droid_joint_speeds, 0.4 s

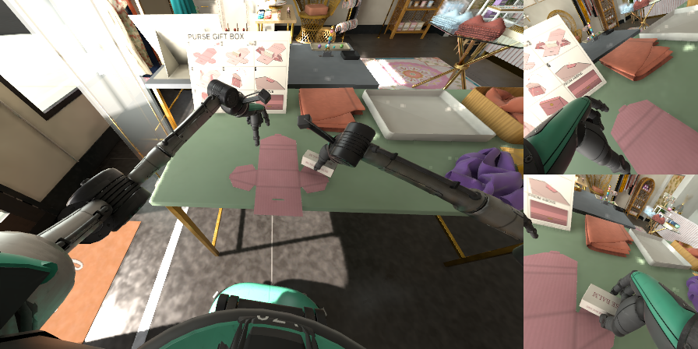R joints 60 44 -66 118 26 -89 96, 516 -115 862, 12 19 -97, 89 -46 1, 18, tips 15 24 124, 15 69 125, 6 45 62, -10 43 56, -22 42 51. L joints 56 24 -41 81 45 -67 26, 638 79 861, -6 -25 -97, -98 22 0, 69, tips 15 10 124, 15 -104 124, 6 -43 74, -10 -40 66, -21 -39 60. Torso joints 227. Base. Camera 142 10 1269, 60 9 -80, 13 -99 -2

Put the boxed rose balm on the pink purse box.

[0.05, -0.30, -0.16, 0.06, -0.03, 0.02, -0.18, 0.96, 0.000, 0.000, 0.000, 0.000, 0.000, 0.000, 0.000, 0.000, 0.000, 0.000, 0.000, 0.000, 0.000, 0.000, 0.000, 0.00, 0.00, 0.00, 0.00, 0.00, 0.00, 0.00, 0.29, 0.000, 0.000, 0.000, 0.000, 0.000, 0.000, 0.000, 0.000, 0.000, 0.000, 0.000, 0.000, 0.000, 0.000, 0.000, -0.001, 0.000, 0.000, 0.000]
